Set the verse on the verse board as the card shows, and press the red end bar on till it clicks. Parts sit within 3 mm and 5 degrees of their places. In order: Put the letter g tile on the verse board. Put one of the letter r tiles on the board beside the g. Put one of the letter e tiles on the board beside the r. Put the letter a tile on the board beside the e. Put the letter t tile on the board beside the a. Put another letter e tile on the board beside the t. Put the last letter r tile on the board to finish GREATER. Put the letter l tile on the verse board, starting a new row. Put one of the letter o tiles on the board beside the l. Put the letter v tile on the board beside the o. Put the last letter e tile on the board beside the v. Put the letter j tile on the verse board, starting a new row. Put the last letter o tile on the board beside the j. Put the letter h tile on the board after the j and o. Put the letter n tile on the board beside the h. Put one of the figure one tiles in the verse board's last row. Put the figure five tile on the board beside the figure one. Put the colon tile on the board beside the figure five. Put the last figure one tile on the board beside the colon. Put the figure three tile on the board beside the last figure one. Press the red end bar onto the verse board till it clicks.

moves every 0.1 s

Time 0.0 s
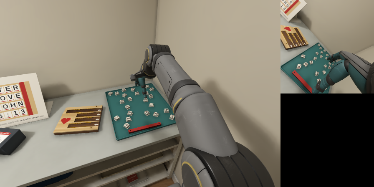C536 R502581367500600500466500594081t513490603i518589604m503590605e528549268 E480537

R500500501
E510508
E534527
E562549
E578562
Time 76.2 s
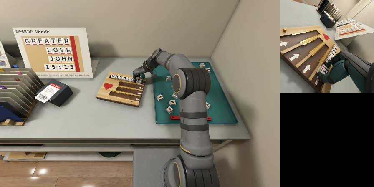C553 R499650387500600500403500525013t513520605i513553605m505538552e537573312 E500553

R503500499
Ri502488497
R499501500
R497500501
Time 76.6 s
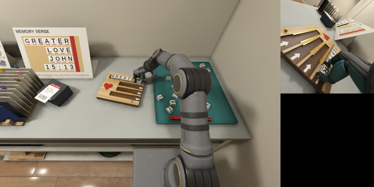C553 R499650387500600500403500525013t513521604i513554606m505538552e538573312 E500553

R495500501
R495500501
R496499501
hold
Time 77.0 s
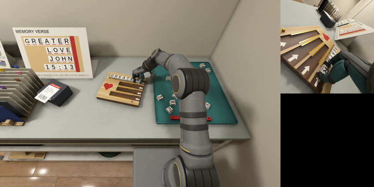C553 R498651387500600500403500525013t513521604i513554606m505538552e537573313 E500553

R499499500
hold
hold
Rt501507499i501494498
Rt501500500i500500501
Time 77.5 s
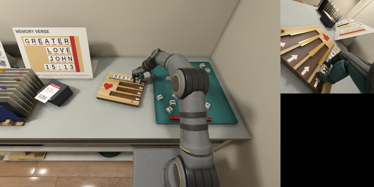C553 R497651387500600500403500525013t513520605i513554606m505538552e537573313 E500553

R501499500500500502500t500499500i500501500
R502498501501500505500t500498500i500502500
R503497500503500511500t500498500i500502499
R504495500504500516500t500497500i500503500
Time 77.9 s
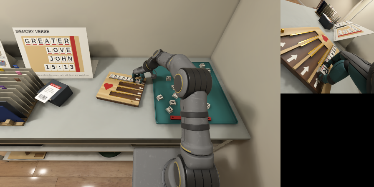C553 R498650387494600502403493525017t513518605i513557606m505538552e539573313 E500553

R504494499505500520500t500493500i500509500m500499504
R503494500505500520500t500496500i500507500m500498506
R498496501504500516500t500498500m500499507
R494497502503500511500m500500506
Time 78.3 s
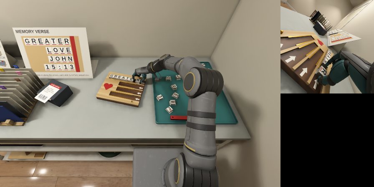C553 R497648387474596507407473524024t512514605i513564606m505536559e546574313 E500553

R489499503e498504503
R487499503m500500503
R488499503
R490499502
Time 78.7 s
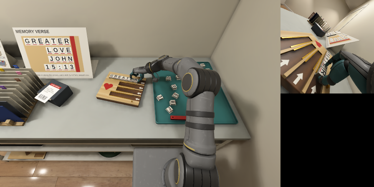C553 R493648388471595508408470523024t512514605i513564606m505537562e546575314 E500553

hold
R498500501
hold
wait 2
R502498499t500496500i500505500
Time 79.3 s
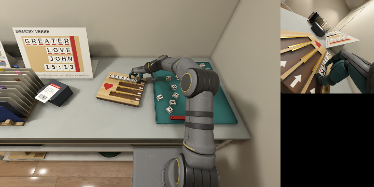C553 R492648389471595508408470523024t512514605i513564606m505536562e545575314 E500553

R504495499t500494500i500507500
R504489499t500494500
R504483500
R508478501501499499500
